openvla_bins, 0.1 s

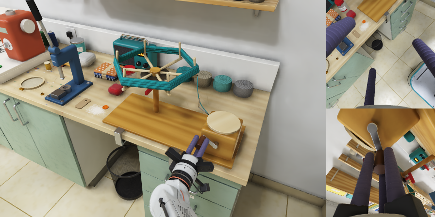R 125 110 774, 45 -55 71, 0 79 61, 24. L -537 -94 658, 70 28 66, 43 57 -70, 116. Camera 1452, 0 -79 -61

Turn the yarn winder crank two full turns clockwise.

128 127 127 128 128 128 45 128 128 128 128 128 128 255
